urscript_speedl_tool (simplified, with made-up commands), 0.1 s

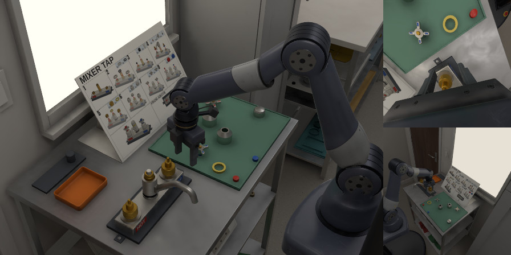R -8 967 995, 0 100 0, 66 0 -75, 56. Base. Camera 1917, 1 65 76, 100 -1 0

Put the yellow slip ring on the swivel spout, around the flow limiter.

speedl(in_tool([0.152, 0.099, 0.039, 0.01, -0.01, -1.53]), a=5)
rq_move(126)
set_base([0.000, 0.000, 0.00])
